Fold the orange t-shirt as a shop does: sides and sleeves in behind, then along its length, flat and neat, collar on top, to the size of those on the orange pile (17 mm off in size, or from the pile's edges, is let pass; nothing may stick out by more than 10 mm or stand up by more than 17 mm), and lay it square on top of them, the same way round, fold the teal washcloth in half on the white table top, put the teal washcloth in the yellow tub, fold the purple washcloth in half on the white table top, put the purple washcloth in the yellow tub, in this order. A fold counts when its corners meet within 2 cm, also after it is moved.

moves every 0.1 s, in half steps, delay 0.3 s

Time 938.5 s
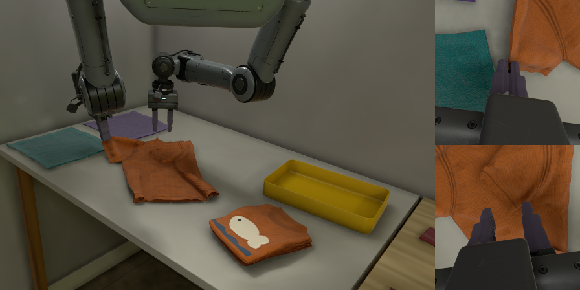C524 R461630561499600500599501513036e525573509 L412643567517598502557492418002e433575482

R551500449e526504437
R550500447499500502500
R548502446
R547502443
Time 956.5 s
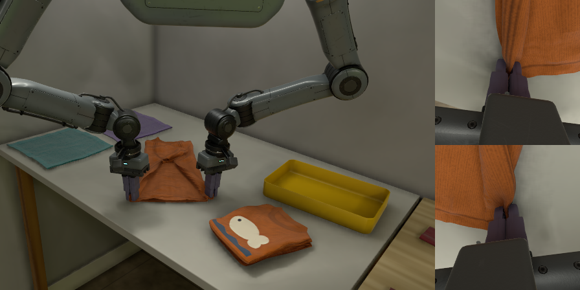C524 R501655504494600496579507561004e585565510 L447655495506600498596493472006e384561443

L501506498
hold
L501504498
R503506499
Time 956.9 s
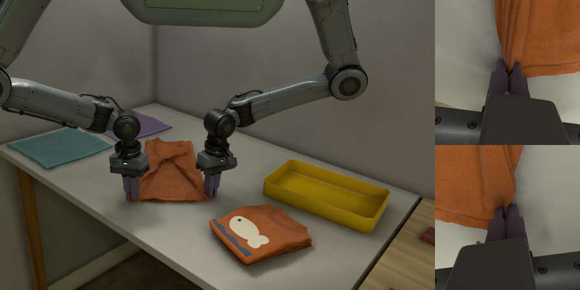C524 R501655504494600496579508561005e585565510 L447655495507600498596493472006e384561443

hold
R503504499
hold
L501506498
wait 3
L501504498
hold
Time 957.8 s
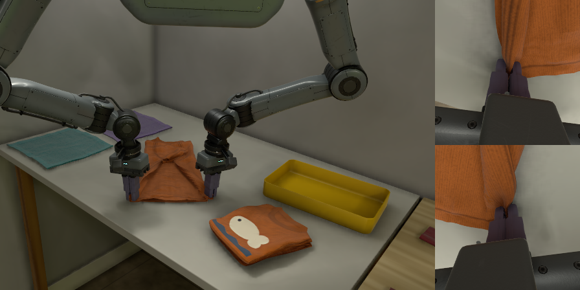C524 R501655504493600496579508561003e585565510 L447655495507600498596493472006e384561443

hold
L501506498
hold
hold
hold
L501504498
hold
R503506499
L501506498
R503504499
hold
hold
L501504498
hold
hold
L501506498
R503506499
hold
hold
R503504499 L501504498
hold
L501506498
hold
hold
hold
hold
L501504498
R503506499
L501506498
R503504499
hold
hold
hold
hold
L501504498
hold
L501506498
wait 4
R503502499501502498500 L501504498
R504498497501504498500
R502490496500508496500 L501504498499500497500
R500482496501510494500 L501502498
R498476495503514495500 L499500497498498495500
R496474494504518493500 L499500497498498495495
